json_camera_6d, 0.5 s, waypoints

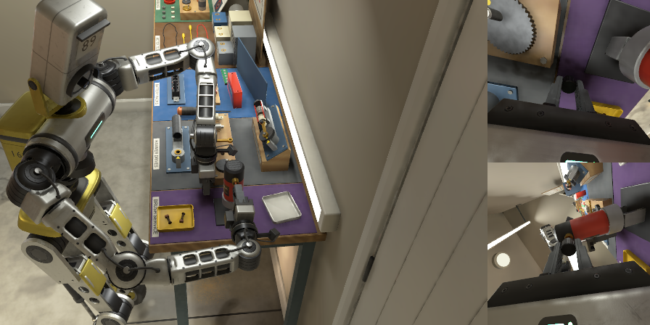R -17 85 1345, -13 -68 72, -13 73 67, 25. L -119 79 1544, -4 74 67, 13 67 -74, 25. Base. Camera 1144, 4 -73 -68
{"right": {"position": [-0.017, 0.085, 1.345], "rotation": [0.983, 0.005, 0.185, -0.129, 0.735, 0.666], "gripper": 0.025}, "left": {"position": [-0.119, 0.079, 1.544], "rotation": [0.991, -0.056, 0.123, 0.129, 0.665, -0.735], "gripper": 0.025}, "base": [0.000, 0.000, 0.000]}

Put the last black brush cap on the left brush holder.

{"right": {"position": [-0.017, 0.085, 1.345], "rotation": [0.983, 0.005, 0.185, -0.130, 0.735, 0.666], "gripper": 0.001}, "left": {"position": [-0.095, 0.032, 1.521], "rotation": [0.979, -0.073, 0.192, 0.202, 0.178, -0.963], "gripper": 0.000}, "base": [0.000, 0.000, 0.000]}
